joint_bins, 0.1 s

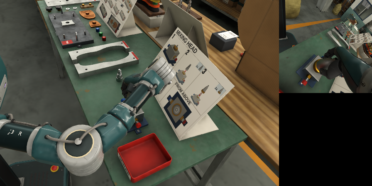R joints 88 26 -79 71 120 -88 -73, 554 -11 126, 0 1 -100, -49 87 1, 34, tips 17 24 124, 24 72 125, 7 73 125, -10 43 56, -22 42 51. Torso joints 584. Camera 421 -574 723, 20 69 -70, 98 -21 7

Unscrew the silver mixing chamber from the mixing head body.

128 128 128 128 128 127 125 54 129 117 132 129 134 130 128 134 130 128 128 128 128 128 128 129
